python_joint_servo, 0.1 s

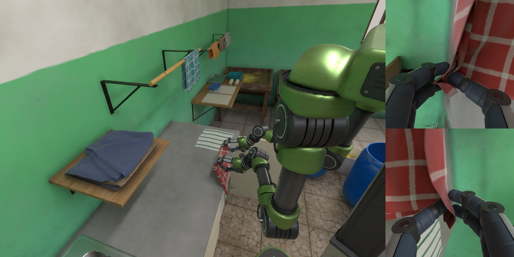R joints -8 -1 94 22 -65 -38, 596 -33 1060, 71 65 -27, 22 15 96, 0, tips 0 -8 147, 12 7 148, -12 8 148. L joints -41 -9 101 -32 -79 72, 503 100 1060, 85 45 -26, -21 -15 -97, 0, tips 0 5 142, 12 -8 145, -12 -7 144. Torso joints 843. Base. Camera -87 647 1838, 69 -46 -56, -58 -81 -5
right.servo_j([-0.141, -0.016, 1.633, 0.384, -1.140, -0.656])
right.gripper.move(0.000)
right.move_thumb(0.000, -0.008, 0.147)
right.move_index(0.012, 0.007, 0.148)
right.move_middle(-0.012, 0.008, 0.148)
left.servo_j([-0.709, -0.151, 1.767, -0.565, -1.375, 1.262])
left.gripper.move(0.000)
left.move_thumb(0.000, 0.005, 0.142)
left.move_index(0.012, -0.008, 0.145)
left.move_middle(-0.012, -0.007, 0.144)
torso.move(0.843)
base.move(0.000, 0.000, 0.000)

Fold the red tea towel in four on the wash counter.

right.servo_j([-0.172, 0.043, 1.562, 0.344, -1.154, -0.616])
right.move_thumb(0.000, 0.006, 0.140)
right.move_index(0.012, -0.005, 0.143)
right.move_middle(-0.012, -0.004, 0.143)
left.servo_j([-0.636, -0.136, 1.749, -0.506, -1.344, 1.194])
left.move_thumb(0.000, -0.008, 0.134)
left.move_index(0.012, 0.004, 0.139)
left.move_middle(-0.012, 0.005, 0.139)
